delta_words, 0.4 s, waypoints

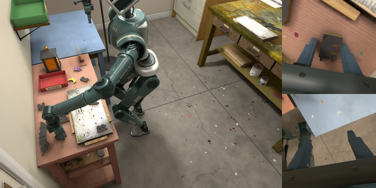R -403 799 1517, 0 100 0, -19 0 98, 70. L -448 1011 590, -1 100 0, 61 1 -79, 47. Base. Camera 1027, 1 74 67, 100 -1 0

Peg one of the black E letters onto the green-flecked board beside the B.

R right 0 L down 2 close 40 B500500500
